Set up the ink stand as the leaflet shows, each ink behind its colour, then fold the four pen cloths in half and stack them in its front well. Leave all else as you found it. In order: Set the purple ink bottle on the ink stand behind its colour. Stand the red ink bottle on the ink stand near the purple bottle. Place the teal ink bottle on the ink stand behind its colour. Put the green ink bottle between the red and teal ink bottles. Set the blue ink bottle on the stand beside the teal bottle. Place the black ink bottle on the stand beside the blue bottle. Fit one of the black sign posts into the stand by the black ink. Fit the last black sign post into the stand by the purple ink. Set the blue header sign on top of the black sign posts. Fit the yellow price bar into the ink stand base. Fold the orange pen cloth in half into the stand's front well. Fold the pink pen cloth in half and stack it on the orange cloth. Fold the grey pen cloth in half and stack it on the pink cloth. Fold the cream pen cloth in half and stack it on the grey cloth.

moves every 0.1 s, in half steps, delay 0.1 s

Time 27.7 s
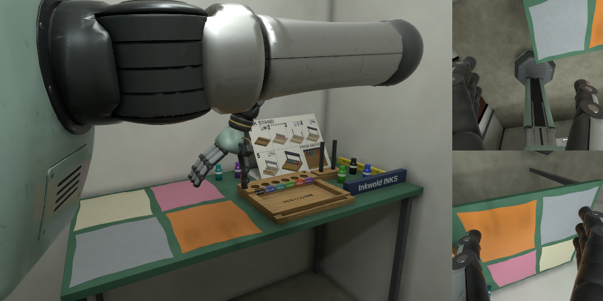C515 R495565427467594500413470460126t500425645i523574647m500574647r477574647e561493367 L379512425501600500599499513126t500576645i523426647m500426647r477426647e336431362

R521504493497510486500e499480503
R522502490497508486500e497482503
R522500490498508488500e498484501
R520502491498510488500e500486500
R521502493498510488500e497486503
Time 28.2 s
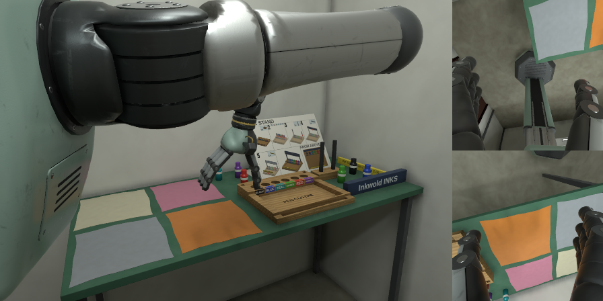C515 R502565425479598500407480469126t500425645i523574647m500574647r477574647e560489367 L379512425501600500599499513126t500576645i523426647m500426647r477426647e336431361

R521500493498508488500e497484503
R521500493499508490500e498486501
R519500493499508490500e500488500
R519500493499508490500e500488500
R517498494499508492500e499486498
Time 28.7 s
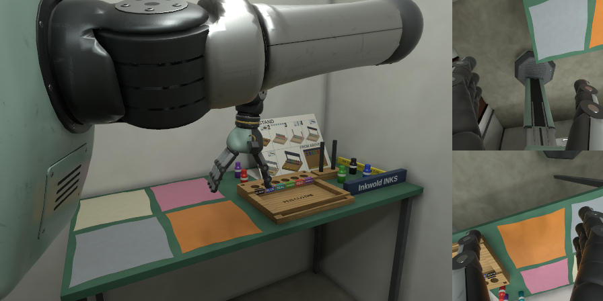C515 R508565424489599500403489477126t500425645i523574647m500574647r477574647e560485367 L379512425501600500599499513126t500576645i523426647m500426647r477426647e336431362

R517498494499506492500e501488497
R514498493499506492500e500490500
R512500493500506494500e501492497
R512500493500504494500e501494497
R511498496500504494500e500494500
